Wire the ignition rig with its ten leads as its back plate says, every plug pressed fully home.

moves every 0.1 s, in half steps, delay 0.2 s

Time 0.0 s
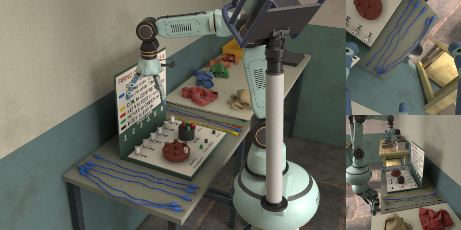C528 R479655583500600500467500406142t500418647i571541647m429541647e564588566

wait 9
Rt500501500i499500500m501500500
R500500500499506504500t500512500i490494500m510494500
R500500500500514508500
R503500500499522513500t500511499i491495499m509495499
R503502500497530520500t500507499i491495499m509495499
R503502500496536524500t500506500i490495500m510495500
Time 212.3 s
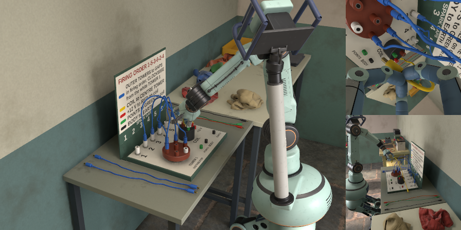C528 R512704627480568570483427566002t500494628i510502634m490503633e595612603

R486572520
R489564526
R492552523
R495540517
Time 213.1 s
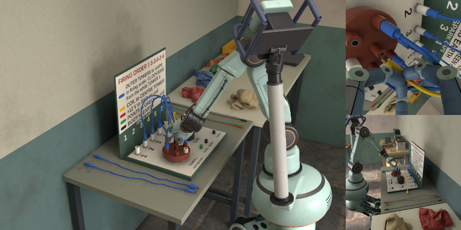C528 R505726632475565572486424564002t500494628i510501634m490503633e575618600

hold
R499504501506500500500
R497508500513500501500
R496512499518500501500
R494510497517500503500
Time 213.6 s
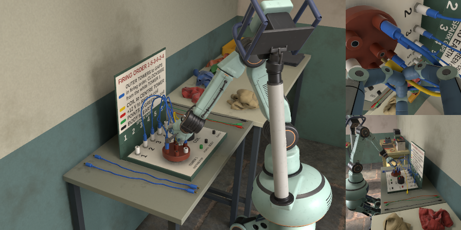C528 R505727632475563573486423562002t500494628i510501634m490503633e574619600

R496508501510500501500
R499506504
R502506507
R503506506
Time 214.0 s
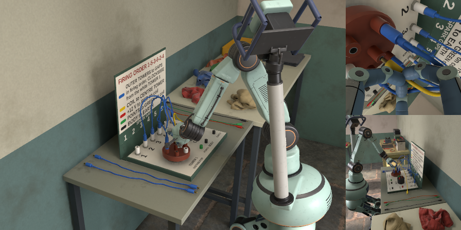C528 R504728632474556579487417554002t500494628i510501634m490503633e567622598

R502506507t500505498
R502506507
R501506504
R500506500m518492485
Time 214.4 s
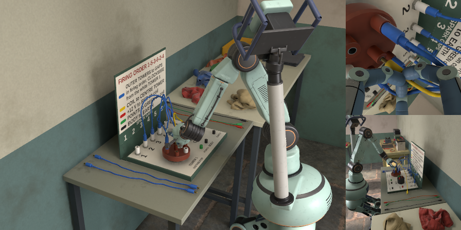C528 R504730633474556579487417554001t500495628i510501634m490503633e567622598

R499508499t500505498
R499506499
hold
Rm519492485
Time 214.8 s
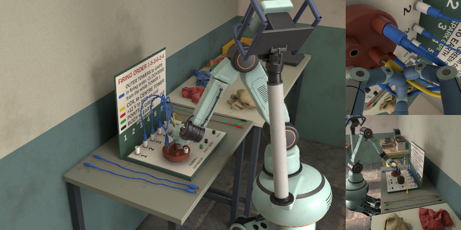C528 R504730633474556579487417554001t500495627i510502634m490503633e566623598

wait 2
R501508499501500499500
R503516494
R501518496501500499500i479492484
R501518499
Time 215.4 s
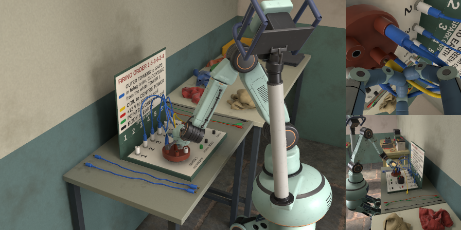C528 R504731633474555579487417554001t500496628i510502634m490503633e565623598

R500520500
R500520500t500505497
R501524501
R500526503i479490483
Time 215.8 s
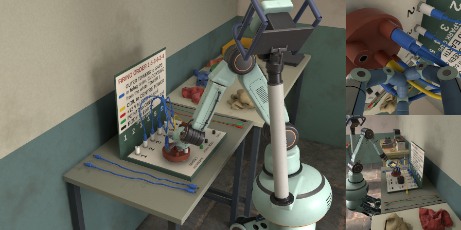C528 R505733632474554580487416553001t500496628i510504634m490505634e563624597

R499526504
R500524506
hold
hold
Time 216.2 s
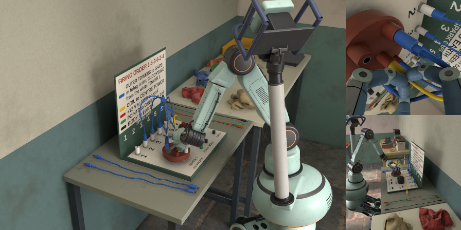C528 R505734631474554580488416553002t500499627i511506634m490508633e562625596

hold
hold
hold
R499508507
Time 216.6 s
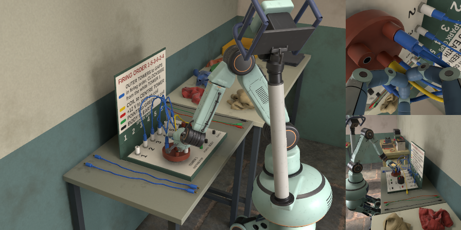C528 R505734631474554580488416553002t500499627i511507634m490508633e562625596

R499494507
R499494504
R500498503
Rm519491484
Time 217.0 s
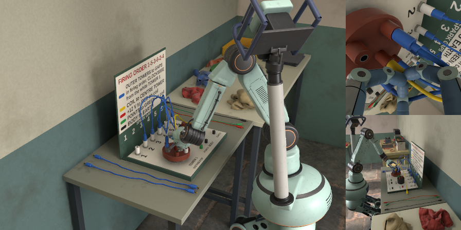C528 R505733632474555579487416553001t500496628i510503634m490504634e563624597

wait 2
Rt500501499i485495488m514494489
Rt500493502i496501494m503500495
Rt500488505i504506498m496505499
R500500500t500488505i506507499m495506500
Rt500489506i506507500m495506501
Rt500492504i505505500m497502500
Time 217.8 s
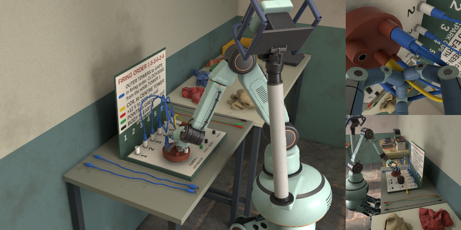C528 R505733632474555580487416553005t500492628i511503632m490504632e563624597

Rt500493504i503504500
hold
Ri501502501
hold
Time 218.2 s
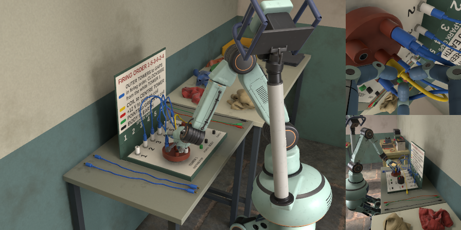C528 R505733632474555579486417553020t500482632i516509632m485509633e563624597

Rt500500501i500501501
Rt500501501i500500501
R500498500t500493500i506503500m493504500
R504488487t500491500i508504500
R511476472t500493499i509504500
R523460453t500499499i507503500
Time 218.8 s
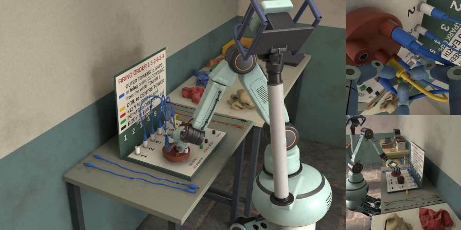C528 R505733632474555579486417553024t500479634i517511633m484509632e564624597

R537448444t500502499i502501500
R556442460499498496500i498499500
R571444490496498490500i497498500
R566464547490498482500i497498500
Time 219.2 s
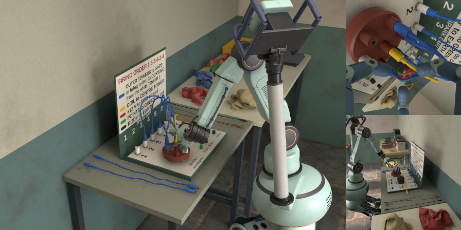C528 R510725623474555579486416553039t500473633i526515633m478512632e572620595

R551486594486496478500
R539498618484494476500
R533502624483492478500
R529504623483490480500
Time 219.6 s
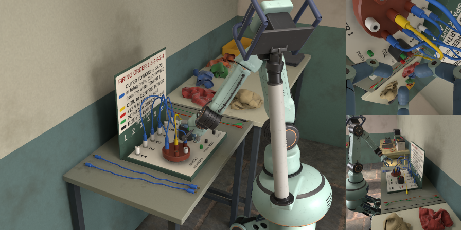C528 R523717631478563575476423558036t500474633i523513633m478513632e591613602

R525508627481488482500
R522512627481488485500
R517516626481486488500
R513524624481486490500
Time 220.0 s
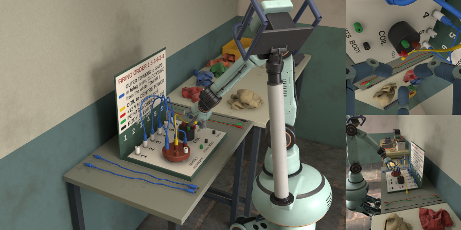C528 R530719657484575564460436566035t500474633i522513633m478513632e601611602

R510528621482484493500
R509532612483484495500
R510536607484484499500
R511544603484484502500
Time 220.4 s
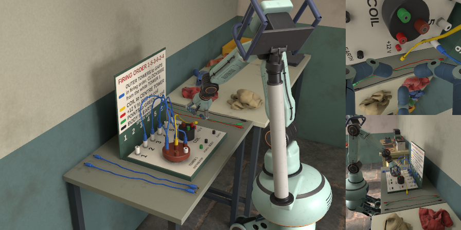C528 R533724683484585550448450569035t500474633i522513633m478513632e592613608

R513550602483484503500
R511556597483484503500
R509564595483482506500
R507568582486484506500
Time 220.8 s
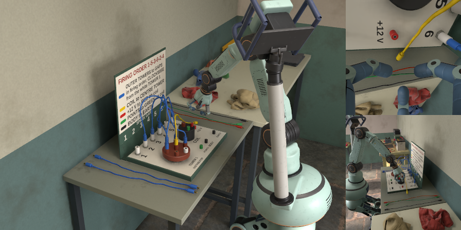C528 R535733704479591536440459569035t500474633i522513633m478513632e582620625

R502572564492490506500
R498568540497496503500
R492552514
R492538500
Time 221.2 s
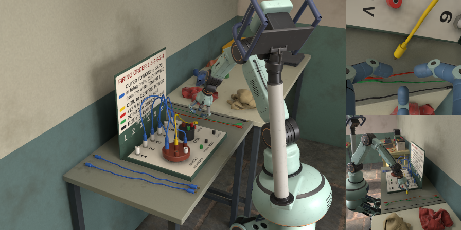C528 R536746720473593524435464567035t500474633i522513633m478513632e578633646

hold
R499506499
hold
hold
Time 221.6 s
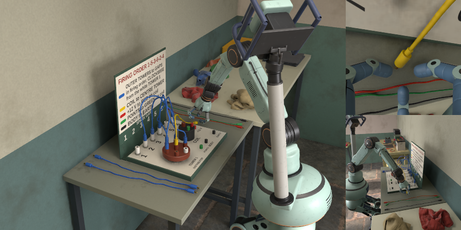C528 R535756724472593523434464566035t500474633i522513633m478513632e575638650

R493504493
R484508488
R480512483501498499500
R480516483
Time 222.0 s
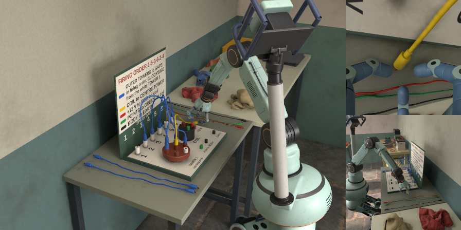C528 R534757723472593523435464566035t500474633i522513633m478513632e575638650

R487520490
R496520496
R500512500
hold
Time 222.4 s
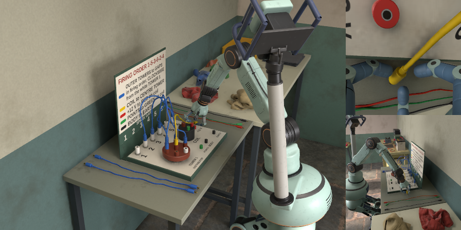C528 R531761720473593524434464566035t500474633i522513633m478513632e572639650

hold
R499504501t500504501i496498500m504498500
hold
Ri496497500m504498500
